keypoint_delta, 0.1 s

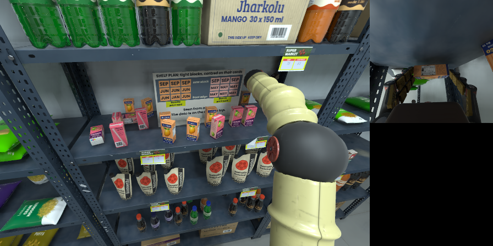R 470 346 722, 68 61 41, -52 -1 86, 97. Base. Head -10 32. Camera 400, 0 53 85, 100 0 0

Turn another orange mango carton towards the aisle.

R502500491493500474533500473 B500500500 E500501
